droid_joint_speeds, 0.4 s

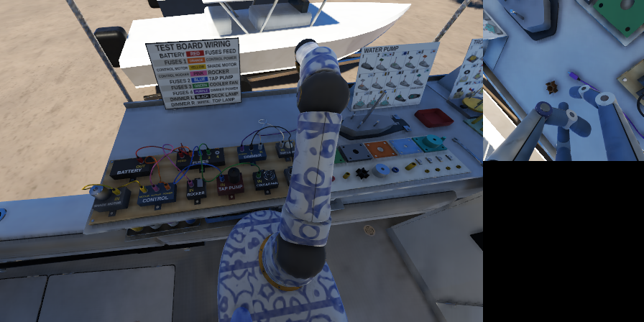R joints 15 40 -3 65 -20 64 -112, 627 -253 147, 9 -38 -92, -20 90 -39, 28, tips 0 28 103, 17 9 146, -17 9 147. Torso joints 536. Base. Head -8 55. Camera 12 141 650, 57 -8 -82, -14 -99 0

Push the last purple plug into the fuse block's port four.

[-0.04, 0.15, -0.04, 0.25, -0.08, -0.36, 0.18, 0.80, 0.000, 0.000, 0.000, 0.000, 0.000, 0.000, 0.000, 0.000, 0.000, 0.000, 0.000, 0.000, 0.000, 0.00, 0.00]
